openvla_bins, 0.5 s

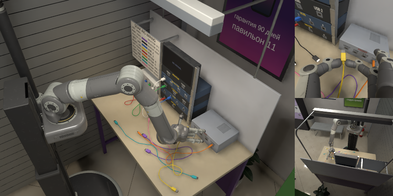R 234 193 1578, 49 1 87, 83 29 -47, 8, tips 0 -18 158, 30 97 175, 0 13 160, -30 103 172. Camera 1338, 0 -73 -69

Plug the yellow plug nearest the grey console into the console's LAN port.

159 157 120 122 168 182 0 128 131 126 128 127 128 128 125 126 128 122 131
